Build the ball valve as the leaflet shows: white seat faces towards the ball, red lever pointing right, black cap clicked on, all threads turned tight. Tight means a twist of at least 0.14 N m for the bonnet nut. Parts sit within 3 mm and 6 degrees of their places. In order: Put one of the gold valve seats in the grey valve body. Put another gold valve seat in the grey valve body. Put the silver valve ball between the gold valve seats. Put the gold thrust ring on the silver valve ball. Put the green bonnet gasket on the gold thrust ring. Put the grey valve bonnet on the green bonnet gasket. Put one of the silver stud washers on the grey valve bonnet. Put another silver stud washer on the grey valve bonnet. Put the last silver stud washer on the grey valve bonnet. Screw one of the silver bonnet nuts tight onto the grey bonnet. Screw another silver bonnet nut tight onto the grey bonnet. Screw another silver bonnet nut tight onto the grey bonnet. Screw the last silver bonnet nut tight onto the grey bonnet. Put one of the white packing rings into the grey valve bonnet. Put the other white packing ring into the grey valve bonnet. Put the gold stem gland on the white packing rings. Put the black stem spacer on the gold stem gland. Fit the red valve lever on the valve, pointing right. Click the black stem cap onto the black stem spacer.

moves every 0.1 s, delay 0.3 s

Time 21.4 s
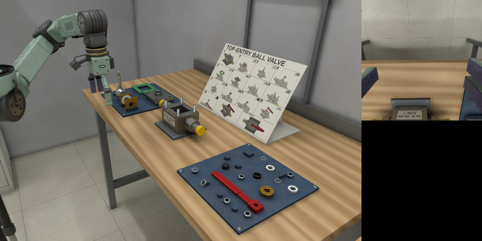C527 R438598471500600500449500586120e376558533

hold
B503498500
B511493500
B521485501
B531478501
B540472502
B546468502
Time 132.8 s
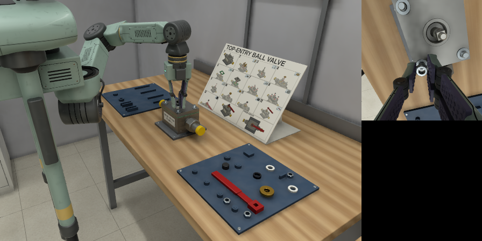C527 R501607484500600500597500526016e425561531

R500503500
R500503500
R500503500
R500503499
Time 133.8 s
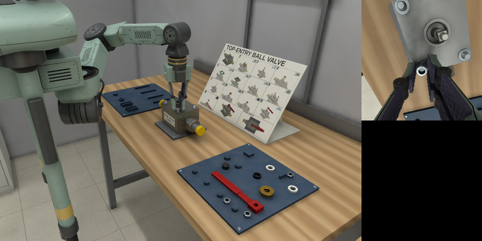C527 R500609484500600501597500526016e425561531

R500498499
R500500500
R500503500
R500503500
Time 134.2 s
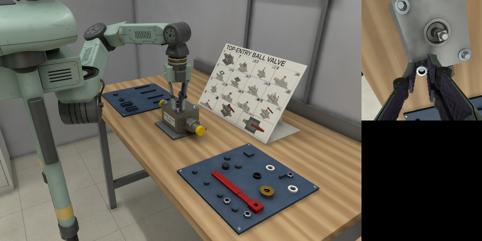C527 R500609484500600501597500526016e425561531

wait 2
R500499500
R500497500
R500497500
hold
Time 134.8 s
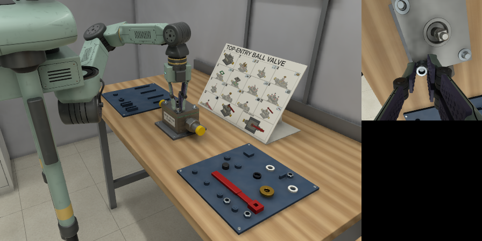C527 R500609484500600500597500526016e425561531

hold
R500501499
R500502499
R500504499
R500504500
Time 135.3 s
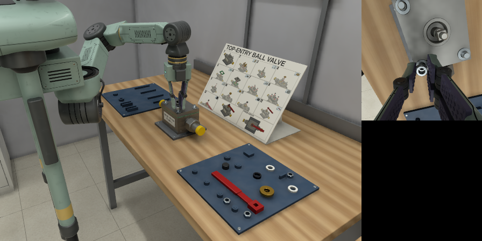C527 R500608484500600500597500526016e425560531

hold
hold
R501502501500524500500e509516505
R502501501500548500500e512524508
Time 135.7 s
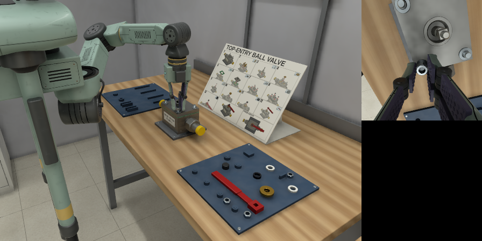C527 R500609483500600500597500526016e425561531

R502501501500557501500e508514505
R502501500500558500500e502500500
R502501500500559500500e502504502
R502501500500559499500e502504501
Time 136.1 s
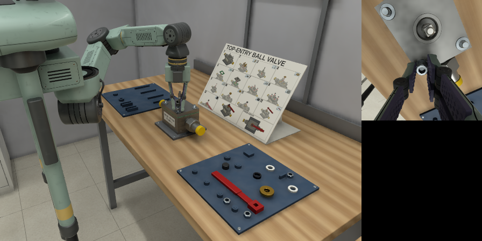C527 R501609483500600500600500491016e427566533

R502501499500558499500e500500500
R502501499500558500500e501499500
R501501499500558500500e502501500
R501501498500558499500e499498499
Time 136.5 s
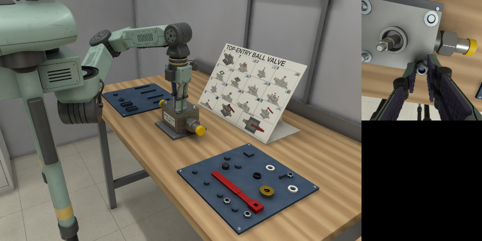C527 R501609483500600500557500418016e429567533

R501501498500558499500e499498499
R501501498500558500500e502503501
R500501498500558500500e502503501
R500501498499558500500e501503501
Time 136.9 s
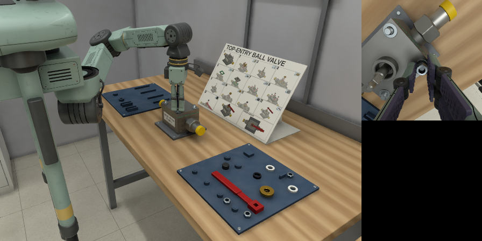C527 R501609483500600500474500403016e429567533

R500501498499558500500e500503501
R499501498499559500500e498500500
R499501498500559500500e498499500
R499501499500559500500e499502501
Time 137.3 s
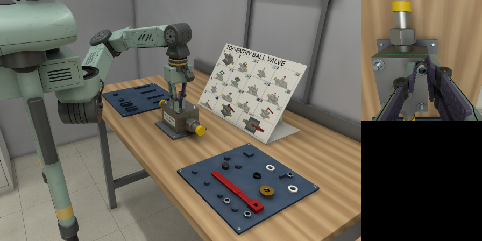C527 R501609483500600500410500457016e429567533

R499501499499559500500e498500500
R499501499499558501500e498497499
R499501500500560501500e499502501
R499501500500558500500e499503501
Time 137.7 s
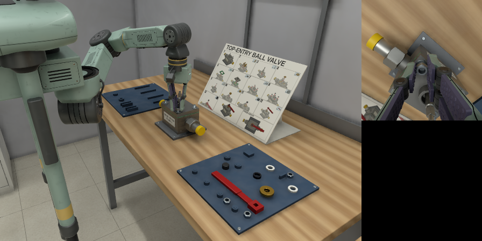C527 R501609483500600501409500542016e429568534

R499501500500558500500e502509503
R499501500500554501500e501505502
R499501500500535501500
Re499499500
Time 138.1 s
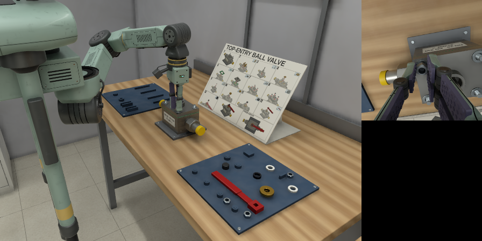C527 R500609483500600500474500597016e428568534

hold
hold
R500500500500500500500
hold
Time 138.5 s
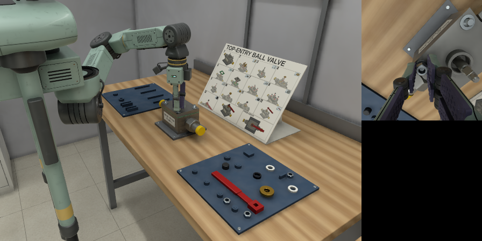C527 R500609483500600500526500597016e429569534

hold
hold
R500500500500500500509
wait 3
R500500500500498500500
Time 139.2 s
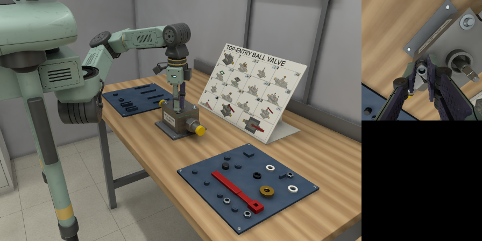C527 R500609483500600500526500596016e429569534

R500500500500481500500
R499501499500460500500
R499501498499449500500e487472490
R500500499499446500500e490475490
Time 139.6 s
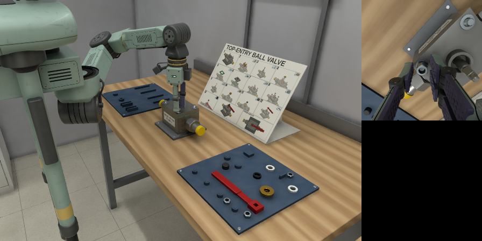C527 R500609483500600500525500597025e428569534

R501500499500446500500e496487495
R501500499500446500500e501500500
R501500500500446500500e503505502
R501500500500445500500e500499500
